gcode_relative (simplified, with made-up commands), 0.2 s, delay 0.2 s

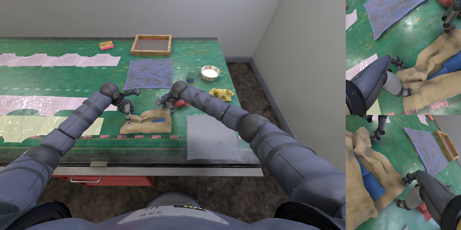R 599 23 871, -14 -10 -99, 81 56 -17, 47, tips 15 16 125, 24 78 126, 7 78 125, -10 40 66, -21 39 59. L 549 230 880, -36 -10 -93, -92 -11 37, 69, tips 15 -4 125, 24 -89 125, 7 -88 125, -10 -40 66, -21 -39 59. Base. Head 0 55. Camera 121 0 1504, 57 0 -82, 0 -100 0

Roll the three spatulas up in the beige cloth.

T1 G91 G1 X0.6 Y-1.4 Z0.0 A0.0 B0.0 C0.0 S46.4
T1 M100 (index) -0.2 -0.5 -1.0
T2 G91 G1 X5.4 Y2.0 Z0.3 A0.0 B0.0 C0.0 S72.0
